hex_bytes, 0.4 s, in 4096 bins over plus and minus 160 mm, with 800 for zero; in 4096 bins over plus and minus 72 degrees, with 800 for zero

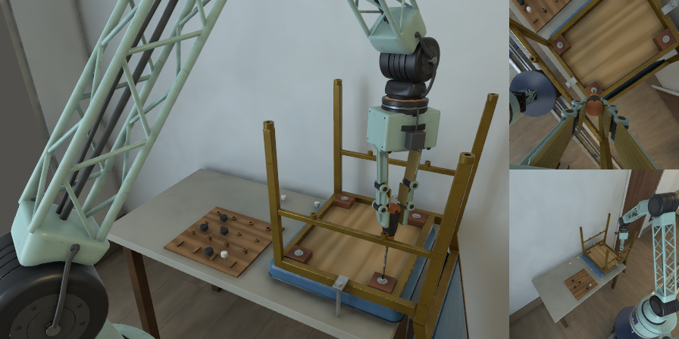R 282 517 788, -3 99 -10, 97 5 22, 32. Base. Camera 803, -2 44 90, 100 6 0

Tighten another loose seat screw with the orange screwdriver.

8097CF7FF822802BF8FFF800800800
